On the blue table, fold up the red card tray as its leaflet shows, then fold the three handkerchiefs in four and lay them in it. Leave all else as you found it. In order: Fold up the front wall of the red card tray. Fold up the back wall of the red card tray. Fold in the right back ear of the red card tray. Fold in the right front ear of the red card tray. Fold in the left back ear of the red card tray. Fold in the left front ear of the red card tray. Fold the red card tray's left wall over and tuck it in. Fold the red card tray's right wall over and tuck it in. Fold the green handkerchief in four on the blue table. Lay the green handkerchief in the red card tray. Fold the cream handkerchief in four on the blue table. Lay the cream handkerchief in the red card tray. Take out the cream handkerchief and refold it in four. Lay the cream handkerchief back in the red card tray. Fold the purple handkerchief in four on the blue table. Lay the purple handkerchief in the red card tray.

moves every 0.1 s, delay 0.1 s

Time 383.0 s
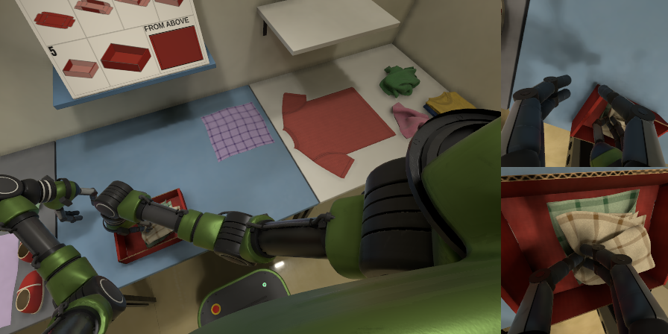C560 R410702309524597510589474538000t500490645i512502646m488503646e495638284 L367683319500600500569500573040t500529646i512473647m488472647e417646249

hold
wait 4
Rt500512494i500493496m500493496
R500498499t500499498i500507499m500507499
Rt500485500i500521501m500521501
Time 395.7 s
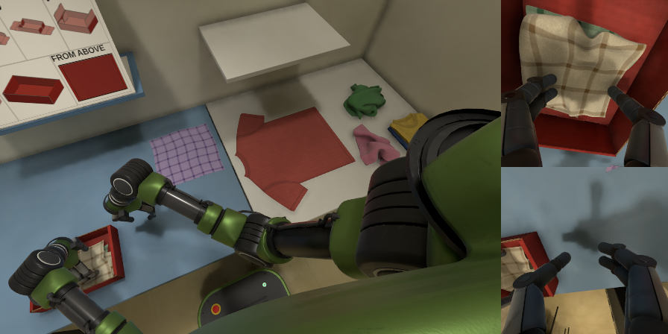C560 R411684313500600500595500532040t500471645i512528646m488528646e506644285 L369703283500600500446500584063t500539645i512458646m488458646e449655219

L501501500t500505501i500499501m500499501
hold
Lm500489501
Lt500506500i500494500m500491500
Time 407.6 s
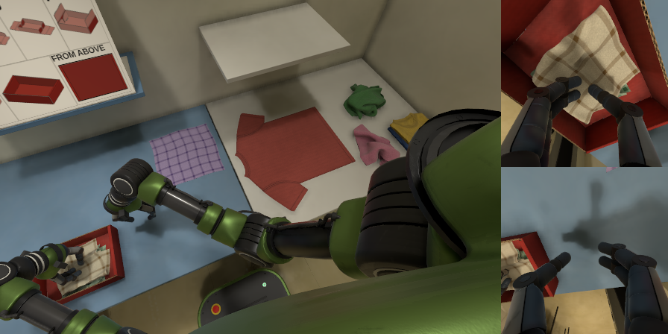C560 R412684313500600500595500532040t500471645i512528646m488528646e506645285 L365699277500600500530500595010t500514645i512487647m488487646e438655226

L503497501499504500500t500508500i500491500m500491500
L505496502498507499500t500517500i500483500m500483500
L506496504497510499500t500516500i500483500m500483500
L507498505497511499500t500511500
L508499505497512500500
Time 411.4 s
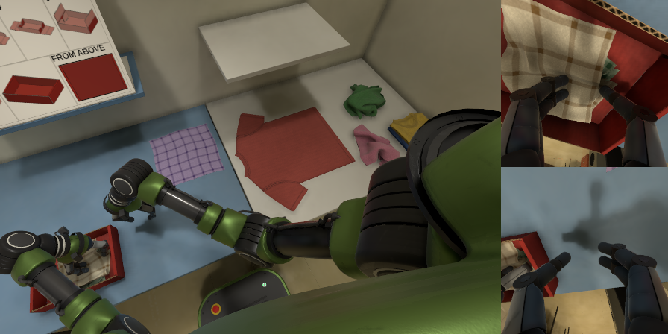C560 R412684313500600500595500532040t500471645i512528646m488528646e506644285 L374704283499599487575509565046t500531646i512469647m488469646e433654231

hold
Lt500504501
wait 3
L501502499501499500500
L502501499501497500500
L502501498501494500500t500505501
L502501498500491500500
L503501498500489500500
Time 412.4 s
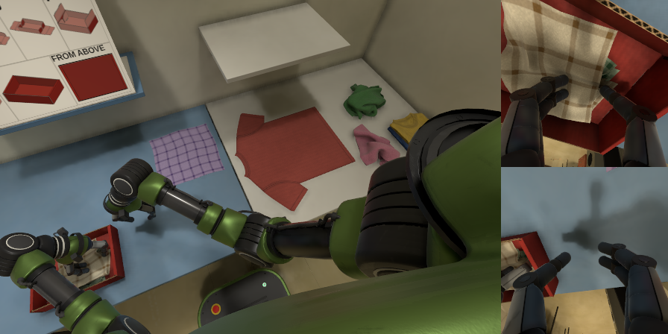C560 R412684313500600500595500532040t500471645i512528646m488528646e506645285 L374704283500599489573508568046t500532646i512469647m488469646e433654230

L503501498500488500500
L503501498500489500500t500503500
L503501498500489500500
L503501498499489501500
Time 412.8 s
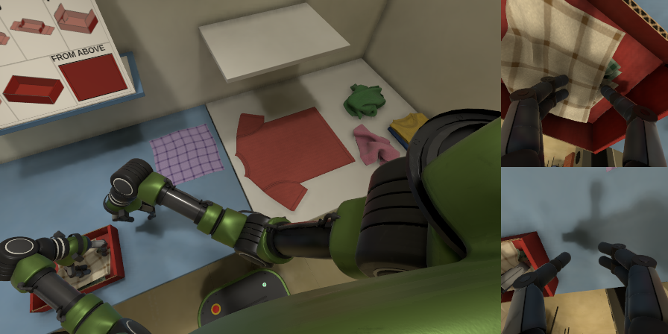C560 R412684313500600500595500532040t500471645i512528646m488528646e506644285 L374704282502599489564507577047t500533646i512469647m488469646e435654229

L503501498499488501500
L503501498500488501500t500501500
L503501498500488500500
L502501498500488500500i500501500
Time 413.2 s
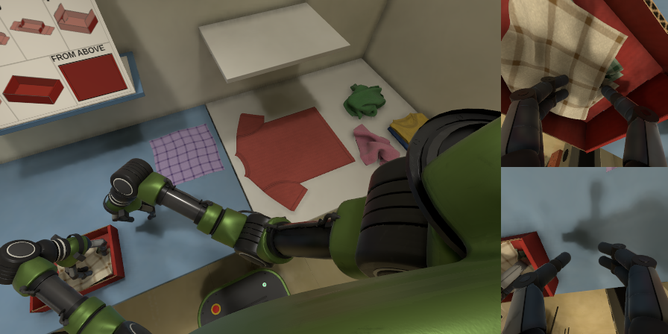C560 R411684313500600500595500532040t500471645i512528646m488528646e506644285 L375704282503599489553508585048t500534645i512469647m488469646e437654228

L502501498500490500500t500496500i500504500m500503500
Lt500493499i500506499m500505499
Lt500493499
hold
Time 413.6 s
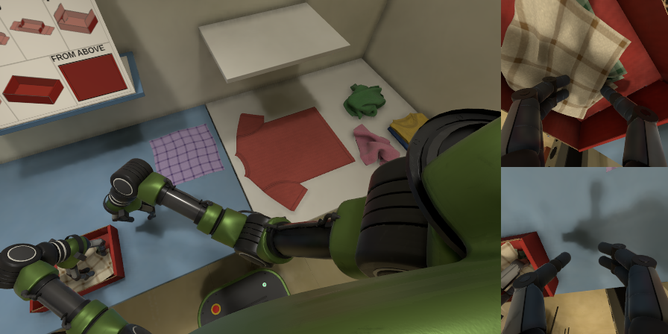C560 R411684313500600500595500532040t500471645i512528646m488528646e506644285 L375704281505599490542507590041t500530645i512473646m488472646e439655226

Lm500502500
hold
Lt500500501m500501501
Lt500501501i500500501
L501499500500503500500
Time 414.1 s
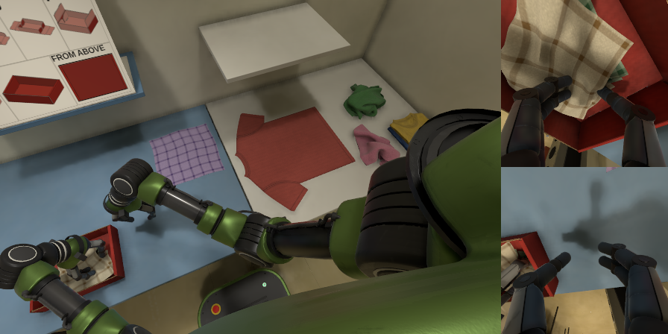C560 R412684313500600500595500532040t500471645i512528646m488528646e506644285 L375704281505599490542508590037t500527645i512474646m488473646e439655226

L501500500499507500500i500501500
L500500501499510500500i500501500
L500500501500511500500
L499501501500511500500
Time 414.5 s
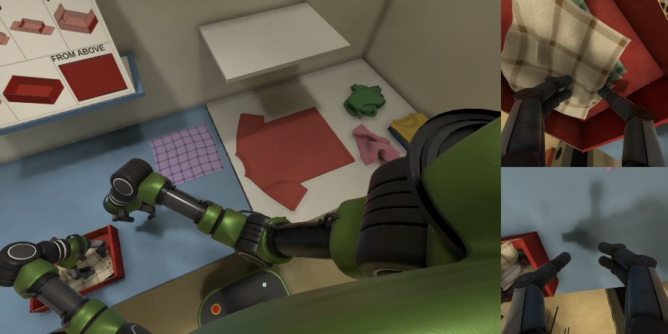C560 R412684313500600500595500532040t500471645i512528646m488528646e506644285 L375704281504599489549508587037t500528645i512474646m488474646e438654227

L499501501500511500500
L500501501500512500500
L500501501500512500500
L500501501500512500500
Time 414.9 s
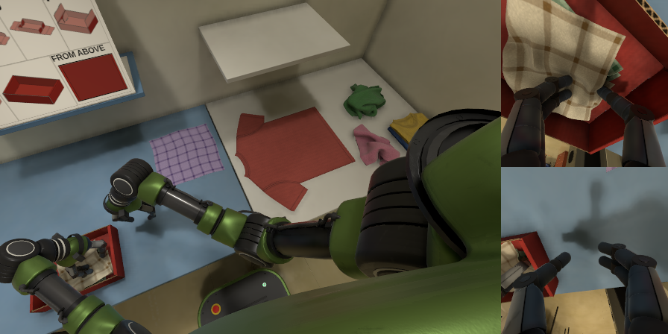C560 R412684313500600500595500532040t500471645i512528646m488528646e506644285 L374704282502599489560508579036t500527645i512474646m488474646e436654228

L500500501499511500500
L500501501499511500500
L500501502500511500500
L500501501500509500500
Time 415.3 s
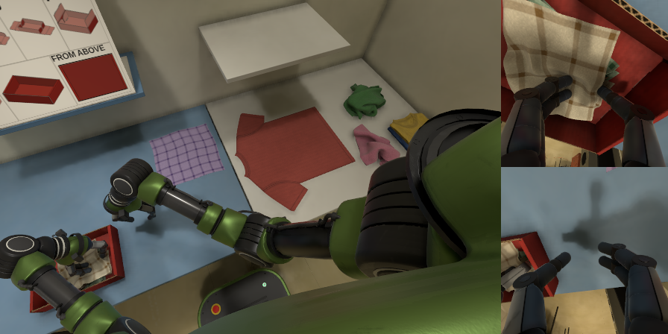C560 R412684313500600500595500532040t500471645i512528646m488528646e506644285 L374704283500599488572508569036t500527645i512474646m488474646e433654230

hold
Li500501500
hold
hold
hold
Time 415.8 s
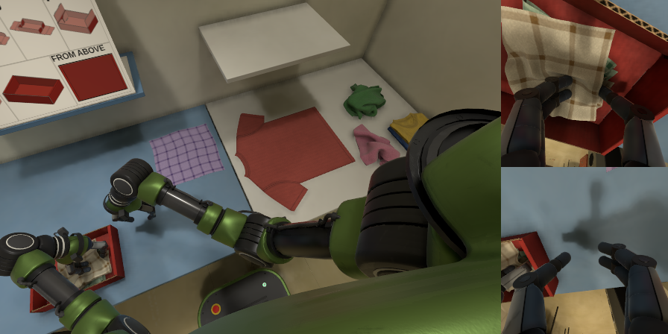C560 R412684313500600500595500532040t500471645i512528646m488528646e506644285 L373704283500599488575508566036t500527645i512475646m488474646e433654231

L501497500500499500500
L501495500499498500500
L500491500499496501500
L499487500499494501500
L498485500500490501500
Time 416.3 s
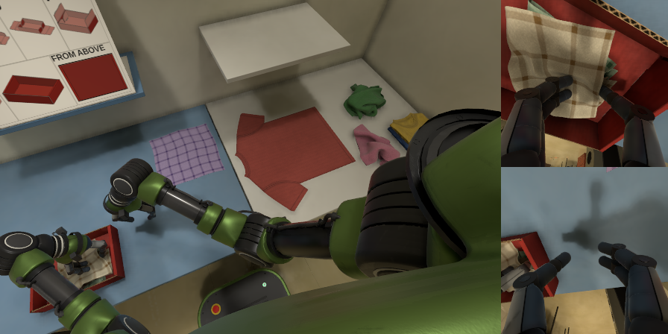C560 R412684313500600500595500532040t500471645i512528646m488528646e507644285 L373702283500599487572509568037t500528645i512475646m488474646e433654230

L497485500502486501500t500504500i500494500m500495500
L497487501503482501500
L496489501504481502500
L496491501504480502500
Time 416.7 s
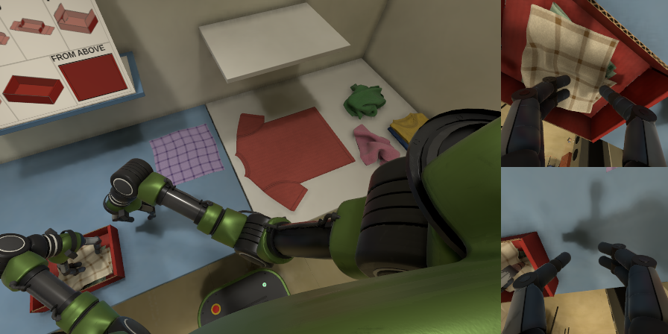C560 R412684313500600500595500532040t500471645i512528646m488528646e506645285 L372697283501600490557508582045t500532645i512470646m488470647e434654229

L496492501505480502500
L496492501505479501500
L496491502505479501500
L496492502504479501500
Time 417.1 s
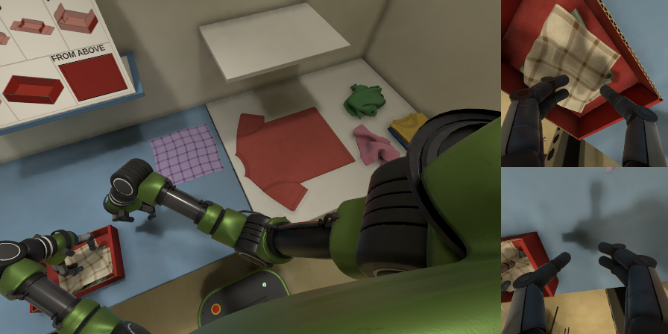C560 R412684313500600500595500532040t500471645i512528646m488528646e506645285 L370695284501600495538504593046t500532645i512469646m488469647e436654228

L497493501504480502500
L498494501503480502500
L499495501502479501500
L499496502501479500500
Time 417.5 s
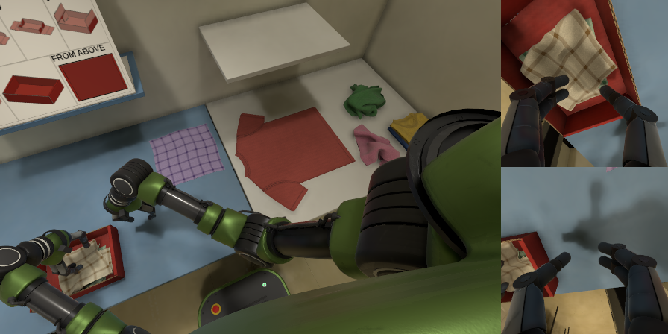C560 R412684313500600500595500532040t500471645i512528646m488528646e506645285 L369693285500600500510500599046t500532645i512469646m488469647e440655225

L499497502500479500500
L499497502500479501500
L499497502500479501500
L499497501500481501500
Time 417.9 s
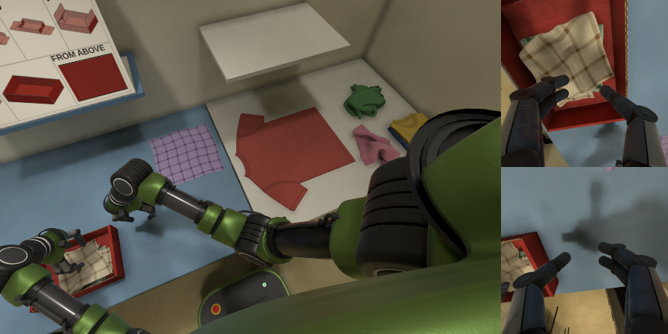C560 R412684313500600500595500532040t500471645i512528646m488528646e506644285 L368692285500600500487500599046t500532645i512469646m488469647e442655224

L500498501500483500500
L500498501500487500500
L500498501500491501500
L501498500500495501500
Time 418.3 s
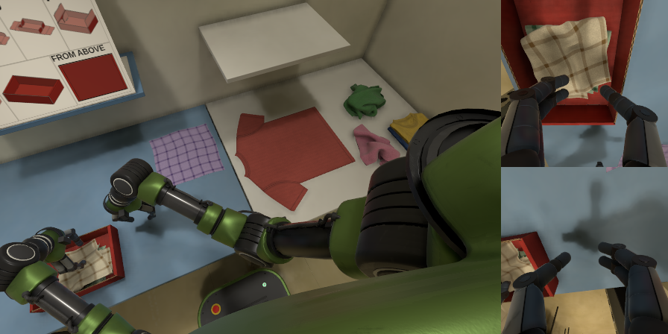C560 R412684313500600500595500532040t500471645i512528646m488528646e506644285 L367691286500600500467500595046t500532645i512469646m488469647e443655224

L501499500
L501499500500499500500
hold
L501499499
hold
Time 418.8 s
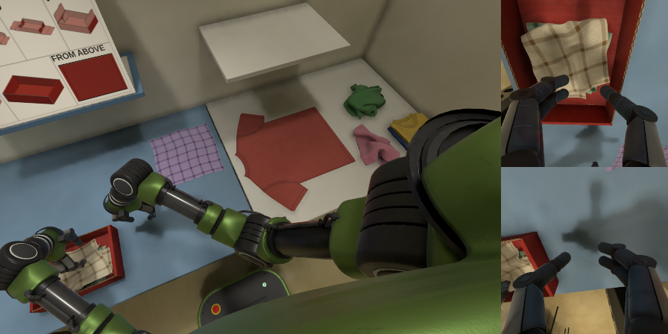C560 R412684313500600500595500532040t500471645i512528646m488528646e506644285 L367691286500600500465500594046t500532645i512469646m488469647e444655223

hold
L502500500500499500500t500492500i500508500m500508500
L502502500500498500500t500497500i500502500m500502500
L502504501500496500500t500489497i500508498m500509498
L502505501500494500500t500495500i500505500m500505500
L502506501500492501500i500504501
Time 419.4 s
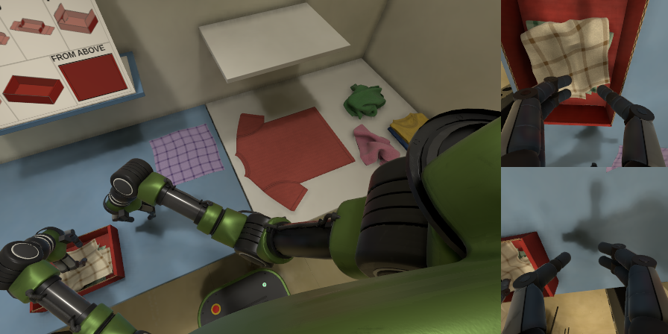C560 R412684313500600500595500532040t500471645i512528646m488528646e506645285 L367692286500600500462500593032t500524644i512475646m488475646e444655223

L503507501500491501500t500499501i500503501m500503501
L503508502500491500500t500496499i500503499m500504499
L503509502500491500500t500486495i500510497m500511497
L502511502500492500500t500497499i500503499m500502499
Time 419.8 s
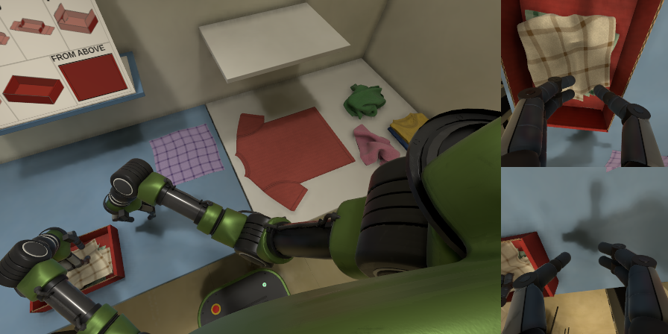C560 R412684313500600500595500532040t500471645i512528646m488528646e506644285 L368695287500600500453500588024t500520644i512479646m488480646e445655222

L502513501500494501500t500494499i500506499m500505499
L502514501t500508503i500496502m500495502
L502514501
L502512501500499500500
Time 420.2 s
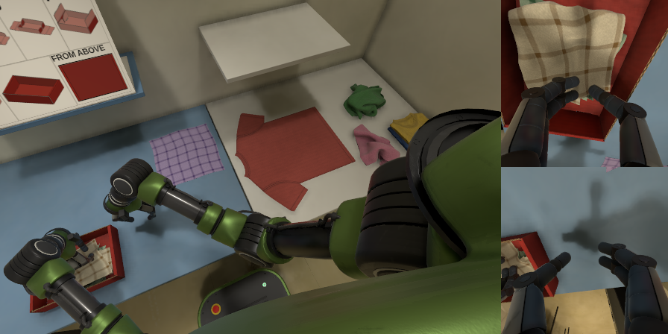C560 R412684313500600500595500532040t500471645i512528646m488528646e506644285 L368700288500600499447500585017t500517644i512483646m488483646e446655221

L501508500
L501505500
hold
hold
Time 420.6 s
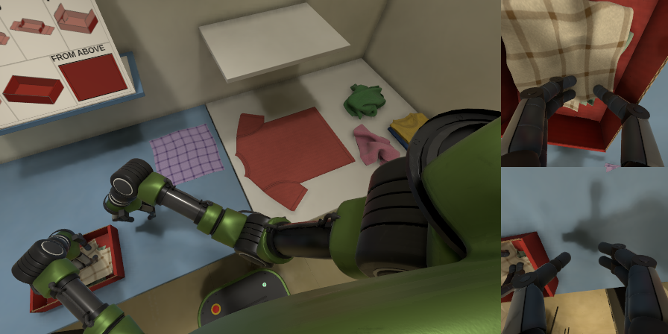C560 R412684313500600500595500532040t500471645i512528646m488528646e506644285 L368703288500600499446501584025t500522645i512480647m488480647e446655221

hold
L501498499t500496500i500505500m500505500
hold
L501498499t500495500i500505500m500505500
Lt500496500i500505500m500505500
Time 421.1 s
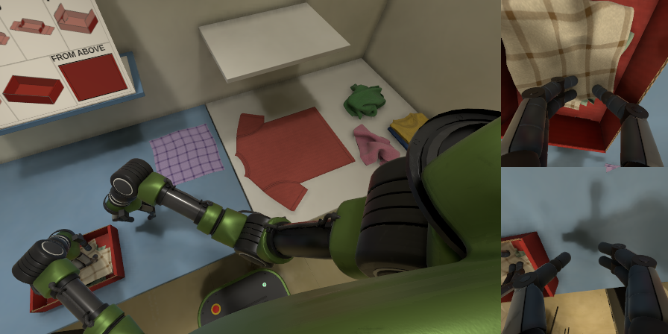C560 R412684313500600500595500532040t500471645i512528646m488528646e506644285 L368703288500600499446501584018t500518645i512484647m488484647e446655221

Lt500496500i500505500m500505500
Lt500496500i500505500m500505500
Lt500496500i500505500m500505500
Lt500496500i500505500m500505500
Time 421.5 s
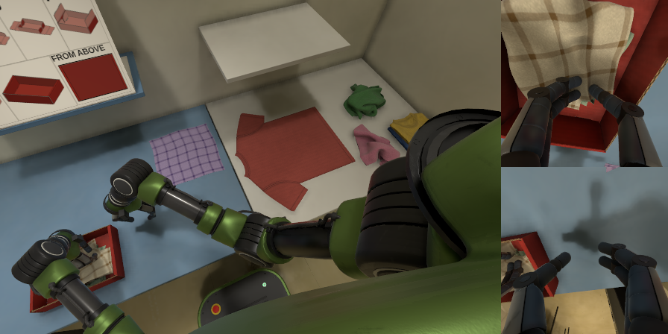C560 R412684313500600500595500532040t500471645i512528646m488528646e506644285 L368703288500600499446501584008t500514645i512489647m488489647e447655221

Lt500495500i500505500m500505500
Lt500495500i500506500m500505500
Lt500495500i500506500m500506500
Lt500495500i500506500m500506500
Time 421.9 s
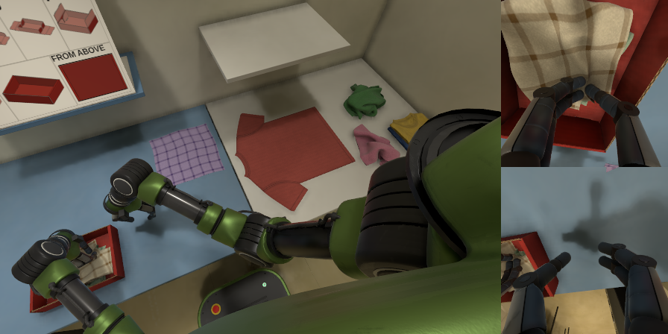C560 R412684313500600500595500532040t500471645i512528646m488528646e506644285 L368703288500600499446501584000t500508645i512495647m488494647e447655221

Lt500495500
Lt500497499i500503499m500503499
Lt500489495i500510495m500510495
Lt500482490i500516492m500516492
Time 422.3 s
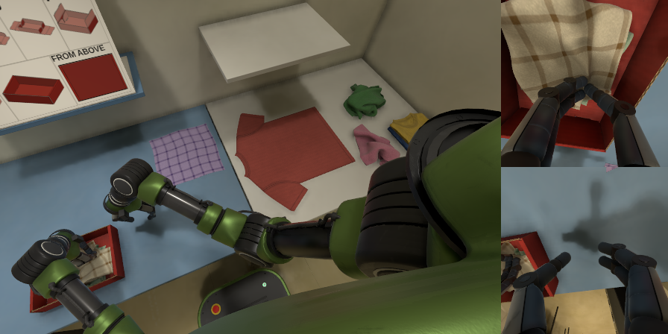C560 R412684313500600500595500532040t500471645i512528646m488528646e506644285 L368703288500600499446501584000t500508647i512496648m488495648e446655221

Lt500476486i500520489m500520489
L502497499t500477487
L502494499i500518490m500519490
L502490498
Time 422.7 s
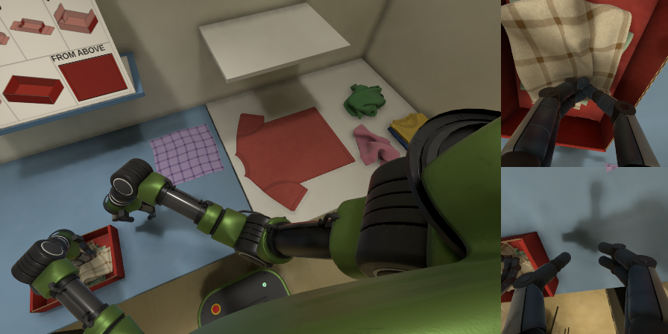C560 R412684313500600500595500532040t500471645i512528646m488528646e506644285 L368702288500600499446500584000t500506646i512498647m488497647e447655221

L502487498
L502485497
L502484497
L502487498
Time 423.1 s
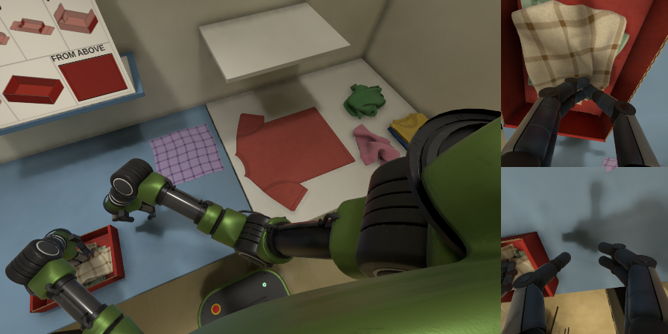C560 R412684313500600500595500532040t500471645i512528646m488528646e506644285 L369698287500600500446500584000t500506646i512498647m488497647e447655221

L501490499
L501494499
hold
hold
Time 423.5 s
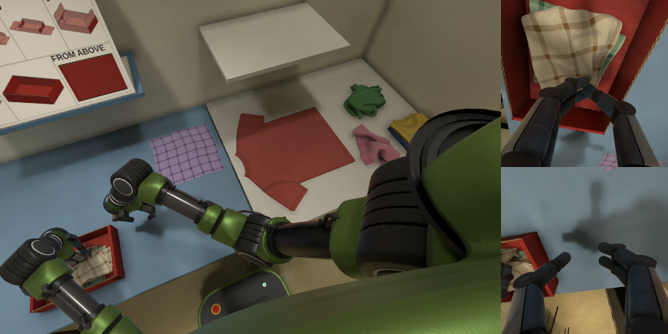C560 R412684313500600500595500532040t500471645i512528646m488528646e506644285 L369695287500600499446500584000t500506646i512498647m488497647e447655221

hold
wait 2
R504499501 L501497499500501500500
R508499503500501500500 L501494498
R514498505500503500500 L501490497500502500500
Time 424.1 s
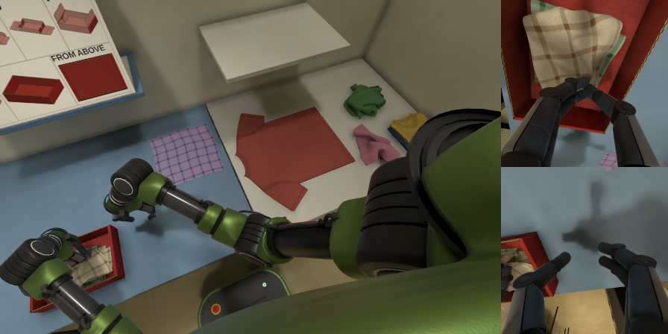C560 R412684313500600500595500532040t500471645i512528646m488528646e507645285 L369695286500600499447501585000t500506646i512498647m488497647e447655221

R518498508500504500500 L501486495501503500500
R523497510500505500500 L501483494501504500500
R526497511500505500500 L501480493500504500500
R528497512500505500500 L501479493500504500500
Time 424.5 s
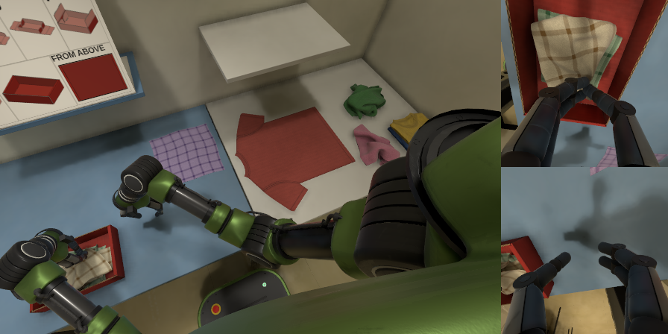C560 R418683316500600500596500527040t500471645i512528646m488528646e510646284 L369690285500600500450500587000t500506646i512498647m488497647e446655221

R528498513500505500500 L500478493500504500500
R528498513500506500500 L500479493500504500500
R528498513500506500500 L500479493500504500500
R529497512500506500500 L500479493500505500500
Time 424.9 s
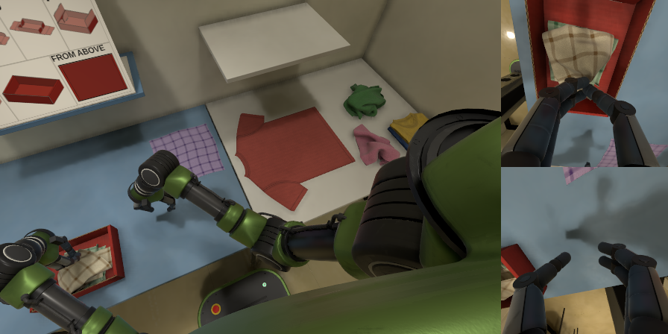C560 R429682321500600500598500520040t500471645i512528646m488528646e519650283 L368682282500600500455500589000t500506646i512498647m488497647e445655222

R529497512500505500500 L501478493500505500500
R529497512500505500500 L501478494500504500500
R528497513500505500500 L501478495501503501500
R528498513500506499500 L500478497502503501500
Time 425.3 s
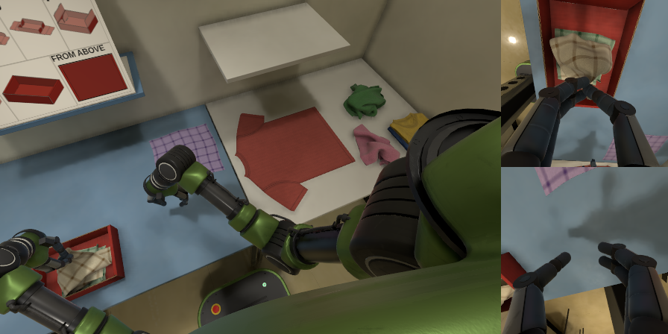C560 R438682326499600500599501513040t500471645i512528646m488528646e525651282 L368675280500600501459499591000t500506646i512499647m488497647e443655224

R528497513501506499500 L500478498502503501500
R528497512501506499500 L500478498502503501500
R528497512500506500500 L501478498502503501500
R528498512500505500500 L501478497502504501500
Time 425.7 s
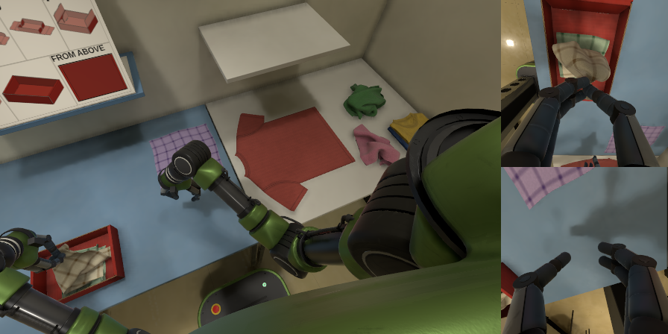C560 R448681330500600500600500506040t500471645i512528646m488528646e530653280 L368667280498600504463496593000t500506646i512499647m488497647e441655225

R529498513500505500500 L501478498502504501500
R529498513500505500500 L500477498502503501500
R529498512500505500500 L500478498502503501500
R528498511500505500500 L501478498502503501500
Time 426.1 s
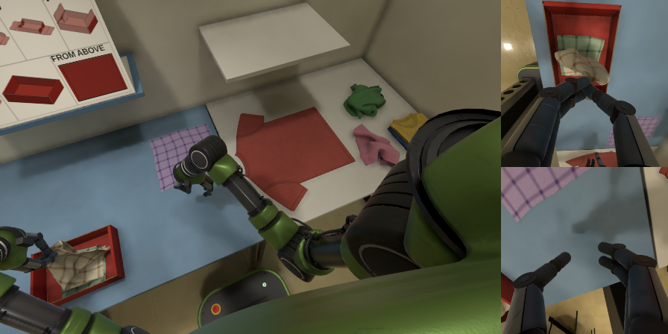C560 R458680335499600500600501500040t500471645i512528646m488528646e534654279 L368660279497600506467493594000t500506646i512499647m488497647e438654226

R528499511 L501478498502503501500
R529500511500503499500 L501478498502503501500
R529499511500503499500 L501478498502503501500
R529500510500503500500 L501478499502503501500
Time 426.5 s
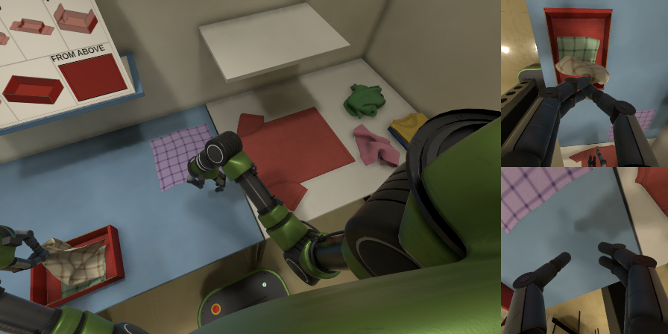C560 R467680339500600500600500496040t500471645i512528646m488528646e538654277 L368652279496600509470490595000t500506645i512499647m488497647e434654228

R529500510501503500500 L501478500503503502500
R529499510501503500500 L501478500504503502500
R530499511500503499500 L502478501504503502500
R529499511500503500500 L502478501504503503500
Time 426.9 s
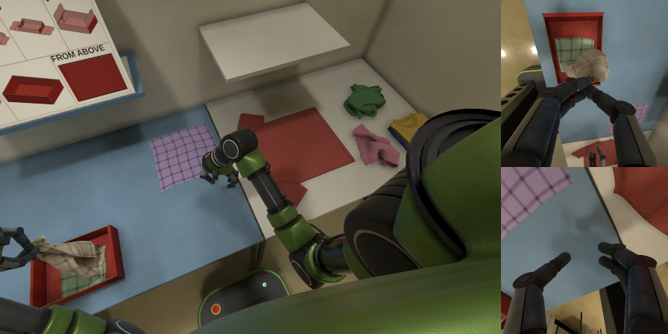C560 R477680343500600500600500492040t500471645i512528646m488528646e541654275 L368645279494599513474486596000t500506645i512499647m488497647e430653229

R529500511500503500500 L502478502504503503500
R529500510500503500500 L502478502504503503500
R529500510500503499500 L502478501504503503500
R529500510500503499500 L502478501505503503500
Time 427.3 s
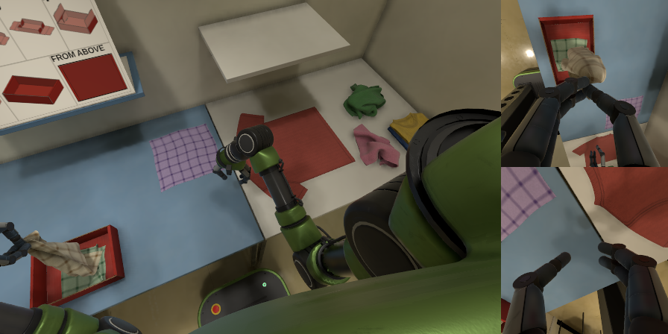C560 R487680347499600500599501488040t500471645i512528646m488528646e543655273 L368637280491598518478480596000t500506645i512499647m488497647e426653231

R529499510500503500500 L502478502505503502500
R529499510500503500500 L502478502505503502500
R529499510500503500500 L502479502504503502500
R526500510500503499500 L502480501504503503500
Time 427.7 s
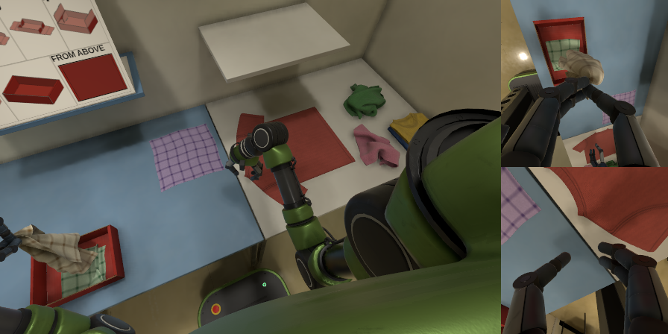C560 R497680351499600500599501485040t500471645i512528646m488528646e544655273 L368630281489596524482474595000t500505645i512499647m488497647e422651232

R523500509501503499500 L502483501504503502500
R518500507 L502486501503502502500
R514499504500501500500 L502490500
R508499502500501500500 L501494500501501501500
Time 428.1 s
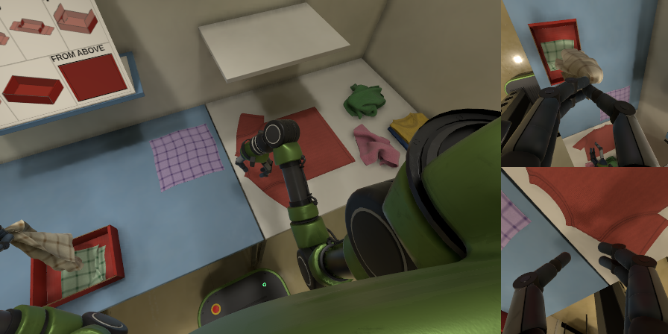C560 R504680353500600500598500482040t500471645i512528646m488528646e544655273 L369625282488595528485471594000t500505645i512499647m488497647e419651233

hold
R502500500
L501499499
hold
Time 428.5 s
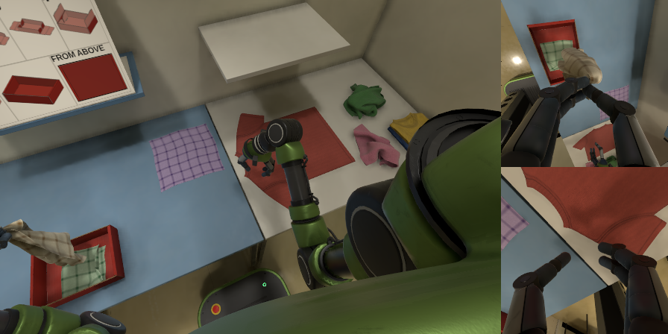C560 R505680354500600500598500481040t500471645i512528646m488528646e544655273 L369624282487595528486470594000t500505645i512499647m488497647e418650233

hold
hold
hold
hold
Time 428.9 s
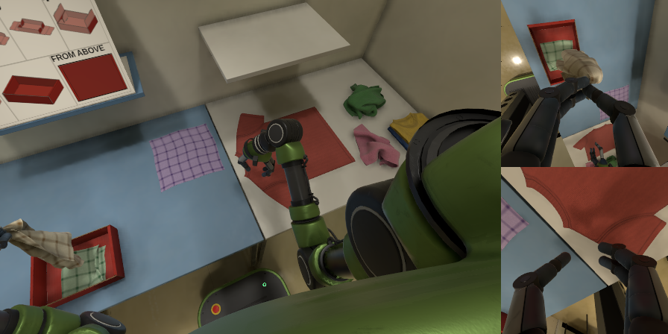C560 R505680354500600500598500481040t500471645i512528646m488528646e544655273 L369624282487595528486470594000t500505645i512499647m488497647e418650233

hold
hold
hold
hold
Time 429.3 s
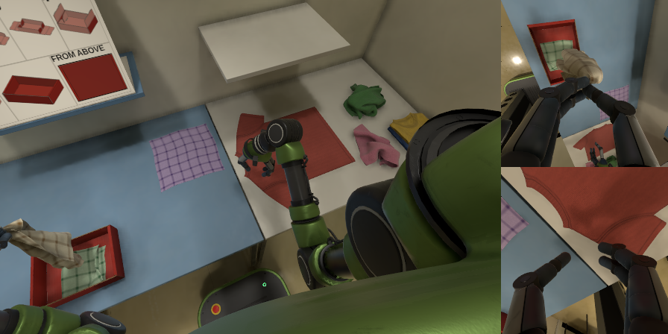C560 R505680354500600500598500481040t500471645i512528646m488528646e544655273 L369624282487595528486470594000t500505645i512499647m488497647e418650233

hold
hold
hold
hold
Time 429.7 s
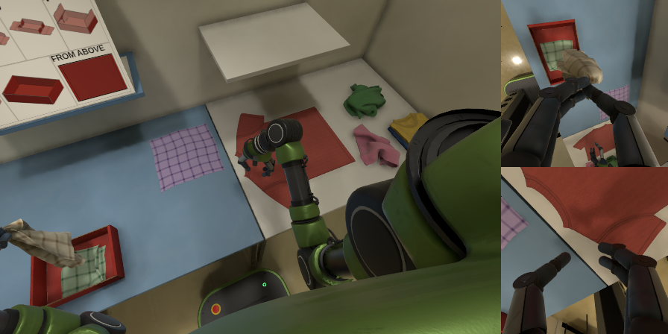C560 R505680354500600500598500481040t500471645i512528646m488528646e544655273 L369624282487595528486470594000t500505645i512499647m488497647e418650233

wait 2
L504499503
L507499509499501500500
L512499517499502500500
L516499524498503500500
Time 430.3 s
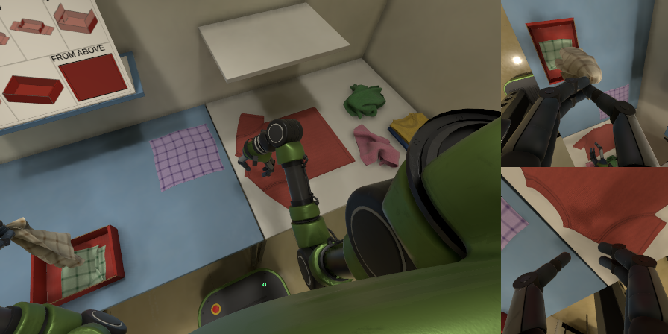C560 R505680354500600500598500481040t500471645i512528646m488528646e544655273 L370624284488595528487471595000t500505645i512499647m488497647e419650234

L520500530498504500500
L523500535497505500500
L525500537497505500500
L526500538497505500500
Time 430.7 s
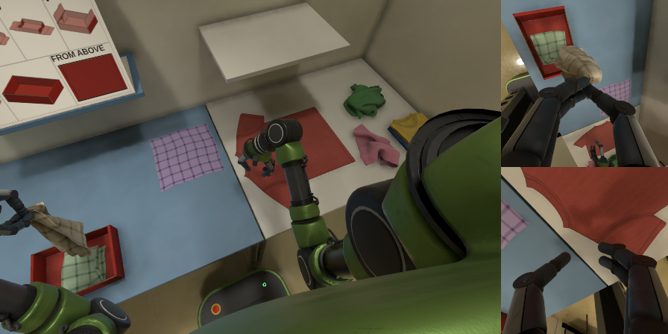C560 R505680354500600500598500481040t500471645i512528646m488528646e544655273 L378624297489596525492474596000t500505645i512499647m488497647e420650241

L527500536497505501500
L529500533498505501500
L534501528498506501500
L537501524499508501500
